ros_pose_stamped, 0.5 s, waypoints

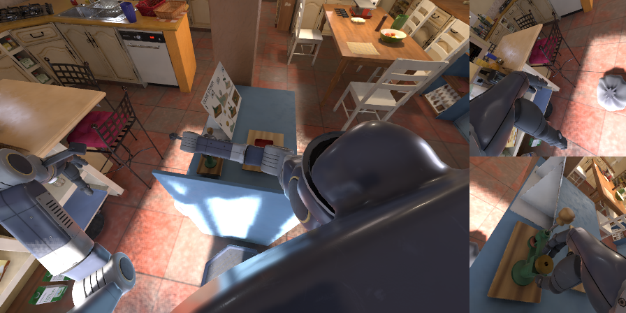R 564 -217 997, 0 0 -100, 57 -82 0, 40, tips 15 19 125, 24 75 126, 6 75 125, -10 40 66, -21 39 59. L 545 190 1209, 0 0 -100, -100 0 0, 96, tips 15 12 123, 21 -106 124, 4 -106 125, -13 -107 122, -28 -104 102. Base. Head -36 56. Camera 93 -41 1662, 46 -33 -83, -58 -81 0
right_pose: {position: {x: 0.5643, y: -0.2168, z: 0.9967}, orientation: {x: -0.954, y: -0.300, z: -0.003, w: 0.001}}
right_gripper: {position: 0.0403}
right_thumb: {thumb_x: 0.0150, thumb_y: 0.0193, thumb_z: 0.1247}
right_index: {index_x: 0.0239, index_y: 0.0746, index_z: 0.1257}
right_middle: {middle_x: 0.0065, middle_y: 0.0747, middle_z: 0.1253}
right_ring: {ring_x: -0.0097, ring_y: 0.0400, ring_z: 0.0656}
right_little: {little_x: -0.0210, little_y: 0.0389, little_z: 0.0593}
left_pose: {position: {x: 0.5455, y: 0.1904, z: 1.2088}, orientation: {x: 0.707, y: -0.707, z: -0.001, w: 0.001}}
left_gripper: {position: 0.0960}
left_thumb: {thumb_x: 0.0150, thumb_y: 0.0120, thumb_z: 0.1231}
left_index: {index_x: 0.0211, index_y: -0.1057, index_z: 0.1242}
left_middle: {middle_x: 0.0040, middle_y: -0.1062, middle_z: 0.1253}
left_ring: {ring_x: -0.0126, ring_y: -0.1069, ring_z: 0.1215}
left_little: {little_x: -0.0282, little_y: -0.1044, little_z: 0.1022}
base: {forward: 0.0000, left: 0.0000, turn_left: 0.000}
head: {pan: -0.620, tilt: 0.971}

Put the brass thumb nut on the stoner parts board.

right_pose: {position: {x: 0.5645, y: -0.2174, z: 0.9958}, orientation: {x: -0.952, y: -0.305, z: 0.003, w: -0.002}}
right_gripper: {position: 0.0161}
right_thumb: {thumb_x: 0.0150, thumb_y: 0.0269, thumb_z: 0.1243}
right_index: {index_x: 0.0239, index_y: 0.0667, index_z: 0.1257}
right_middle: {middle_x: 0.0065, middle_y: 0.0683, middle_z: 0.1253}
right_ring: {ring_x: -0.0098, ring_y: 0.0398, ring_z: 0.0655}
right_little: {little_x: -0.0216, little_y: 0.0391, little_z: 0.0588}
left_pose: {position: {x: 0.5451, y: 0.1899, z: 1.2090}, orientation: {x: 0.707, y: -0.707, z: 0.000, w: 0.001}}
head: {pan: -0.618, tilt: 0.970}
